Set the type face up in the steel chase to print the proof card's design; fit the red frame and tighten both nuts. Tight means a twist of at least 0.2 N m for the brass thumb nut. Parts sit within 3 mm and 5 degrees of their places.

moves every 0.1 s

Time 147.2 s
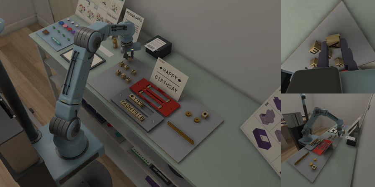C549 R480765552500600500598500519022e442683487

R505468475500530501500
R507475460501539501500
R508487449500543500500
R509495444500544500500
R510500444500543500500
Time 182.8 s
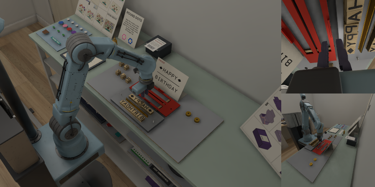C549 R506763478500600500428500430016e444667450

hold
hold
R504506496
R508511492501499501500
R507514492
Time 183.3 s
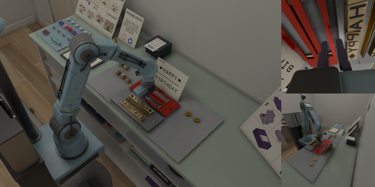C549 R508767476499600500428500431016e446668451

R503512495
R500508497
R499504497
hold
R499501500
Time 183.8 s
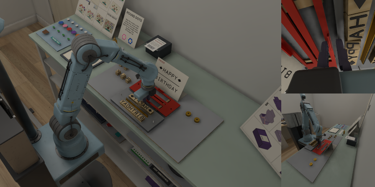C549 R508769475499600501428500431016e448669451

R500501500500500500484
hold
hold
hold
hold
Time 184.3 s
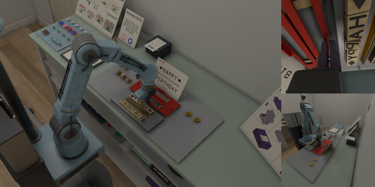C549 R508770475499600500428500431003e448669451

hold
R500500501
R500495501
R499488500
R497478497
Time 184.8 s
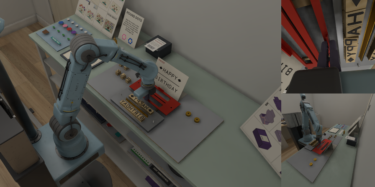C549 R508766475499600500428499431003e447668451

R494473493
R484479483
R473490473
R467497468
R468501468
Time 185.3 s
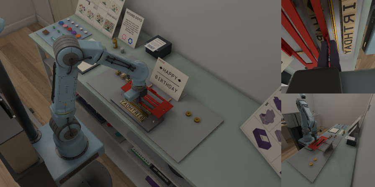C549 R496759462499600501428500431003e434663441

R471502471
R475502476
R482504483
R489506489
R496505495
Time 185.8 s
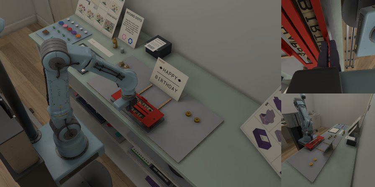C549 R486762452499600500428500431003e425661433

R499501499
hold
hold
R500500502499500500500
R500502503498500501500
R500503502498500501500
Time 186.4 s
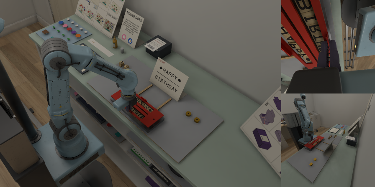C549 R485763453498600498428498431003e425661434

R500503501
R500503500
R500503500
R500503499500500501500
R500504500499500501500
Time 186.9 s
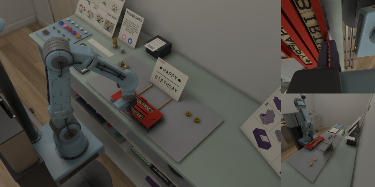C549 R486764453498600499428497431003e427661434

R500505500498500501500
R500507500498500502500
hold
hold
R500502500
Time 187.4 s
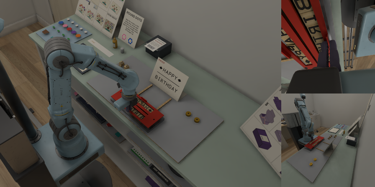C549 R486764453496600497428495431003e427661435

R500498500500500500500
R500495500502500498500
R500493499502500497500
R500495499502500498500
hold
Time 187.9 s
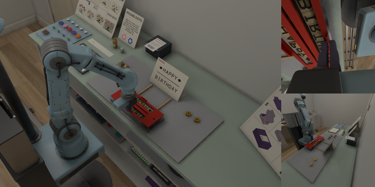C549 R486762453499600499428498431003e425661433

hold
R500500500499501500500
R500502500498501501500
R500503501
R500503500
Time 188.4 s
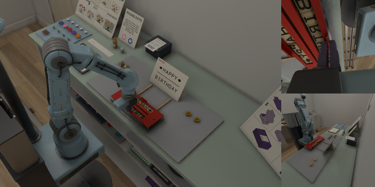C549 R486763453498600498427497432003e426661434

R500503500
R500503500
R500503500499500501500
R500504500
R500505500498500502500
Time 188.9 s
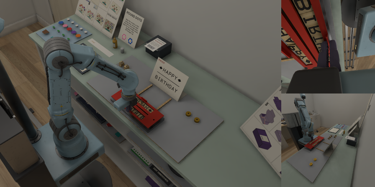C549 R486764453497600498427496432003e427661435

R500506500498500502500
R500507500
hold
hold
R500502500
R500498500500500499500
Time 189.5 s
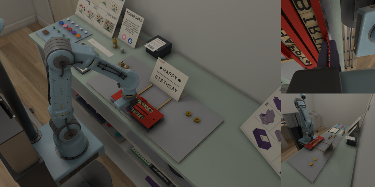C549 R486764453496600496427494432003e428661435

R500495500502500498500
R499493499502500498500
R500495499502500498500
R500497500
hold
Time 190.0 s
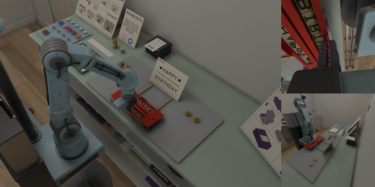C549 R485762453499600499427498432003e425661433

hold
R500501500499500500500
R500503500498500501500
R501504501
R501503500
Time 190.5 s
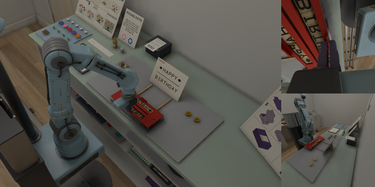C549 R486763453498600497427497432003e426661434

R500503500
R499503500
R500504500
R500504500
R500505500498499501500
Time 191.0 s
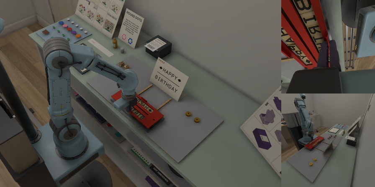C549 R486764453498600498427497432003e427661435

R500507500497499502500
hold
R500507500499500501500
hold
hold
R500502500500500500500
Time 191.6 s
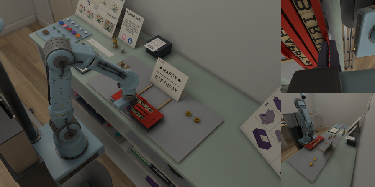C549 R486764453497600496427495432003e428661435

R500498500
R500495500502500498500
R500493499503500497500
R500495499
hold
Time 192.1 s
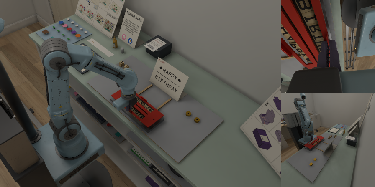C549 R486762453499600498427498431003e425661433

hold
R500500500499500500500
R500502500498500501500
R500503500
R500503500
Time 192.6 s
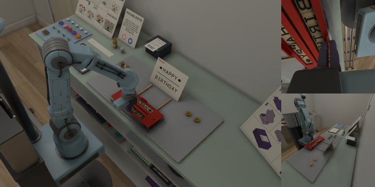C549 R486763453498600496427496432003e426661434

R499503500
R500504500
R500504500
R500504500499499501500
R500505500498500501500
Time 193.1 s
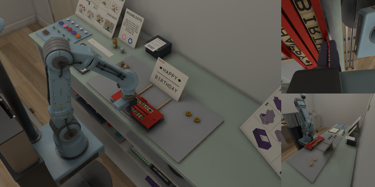C549 R486764453498600497427497431003e427661435

R500506500497500502500
hold
hold
hold
R500498501
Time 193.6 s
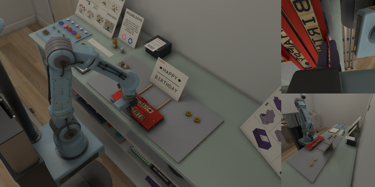C549 R486765453497600495427494432003e428661436

R500494501500500499500
R500492501501500498500
R499492500502500498500
R500495500502500498500
hold
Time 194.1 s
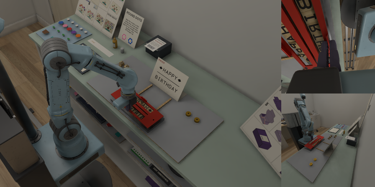C549 R485762453499600497427497432003e425661433

hold
hold
R500499499498499497500
R500499499496499495500
R499499500
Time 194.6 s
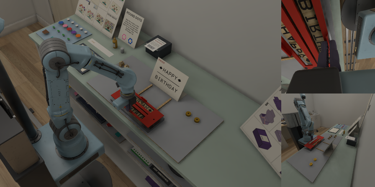C549 R486762453503600494428498431003e424660433

hold
hold
R504495504
R509492509
R517494517
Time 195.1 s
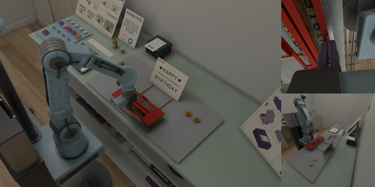C549 R487760455504600493428498431003e424661434

R524498523501500499500
R530500528
R532500530501500499500
R532503530
R529508528501500498500
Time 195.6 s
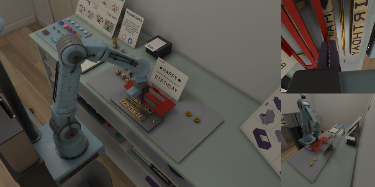C549 R503760469504600494427499431003e438664445

R519516518
R508521508
R502518501
R500510500
R500504500
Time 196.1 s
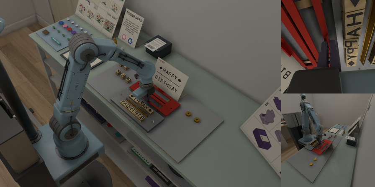C549 R508769474505600494427500431003e446668452

R500501500
hold
hold
R500499500500500500510
R500498500500500500506
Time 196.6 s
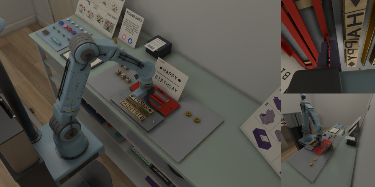C549 R508769474505600495427500431007e446668452

R500495500
R501492500
R501489501
R500487500499500502517
R495484496496501509500
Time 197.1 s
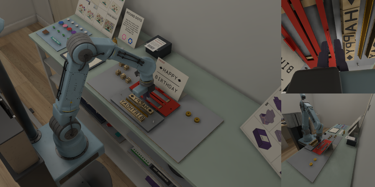C549 R508763474503600493427497431015e444667450

R492481492492501517500
R492489492492501516500
R493500493494500512500
R495503495497500507500
hold
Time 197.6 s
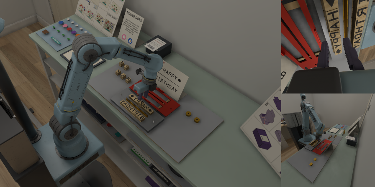C549 R504760471481597483430475433029e449669452

hold
hold
R498508499500500499500
R497516497
R496518497500499499500
R497515497
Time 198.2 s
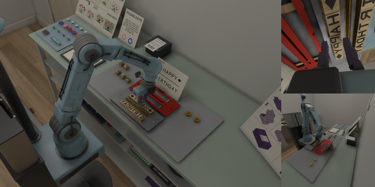C549 R503765470483597483430476433029e449670453

R497510498
R498505498
R499502499
hold
hold
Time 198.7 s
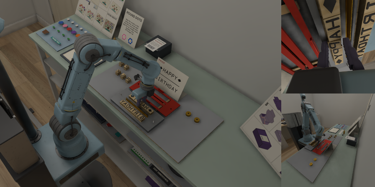C549 R502768469483597483430476433029e450670454

R500500500500500500487
hold
hold
hold
hold
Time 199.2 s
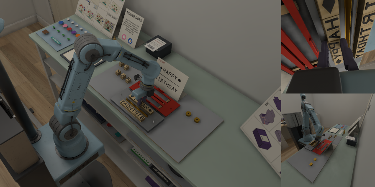C549 R502768469483597483430476433023e450670454

hold
R501500501501500500490
R501498501501500499500
R500496501502500497500
R500495500506500494500
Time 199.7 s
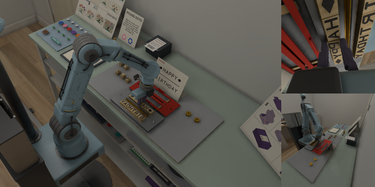C549 R502768469485598485429479432022e449669453

R500495500508500491500
R500497500506500494500
hold
R500500500
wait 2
R499500500
R499501499
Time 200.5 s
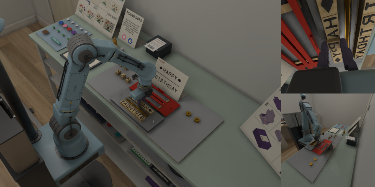C549 R502766469492599492428489431022e445667449

hold
hold
R500501501501500499500
R501502501
R500502500503500497500
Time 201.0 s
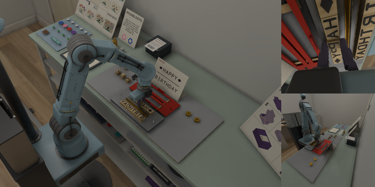C549 R502767469493600493428490431022e445667449

R500503500504500495500
R499503499504500495500
R499503499503500497500
hold
R500501500
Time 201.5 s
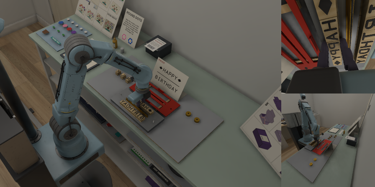C549 R502768468500600499428499431022e442666447

R500501500500500500500
hold
hold
R500501500500500500510
R500501500500500500504
hold
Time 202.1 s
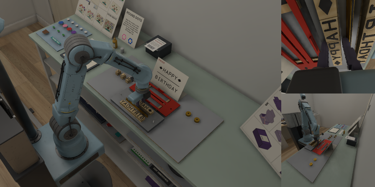C549 R502768469500600500428500431030e442666447

R500500500
hold
R501498501
R501496501
R501492500
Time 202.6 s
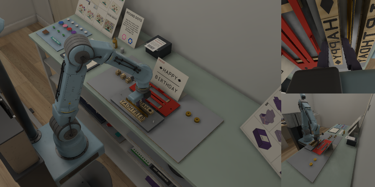C549 R502768469500600499428500431027e442666446

R500488500
R500486501
R502487504500500500489
R506493513
R510500522
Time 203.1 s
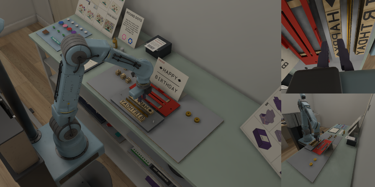C549 R503761471500600500428500431016e440665446

R509504521
R506503513501501500500
R502501506
hold
R500500501
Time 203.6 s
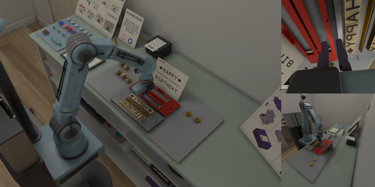C549 R506763478500600500427500432016e444667450

hold
R501501499
R504507496
R506513493500500501500
R505515493
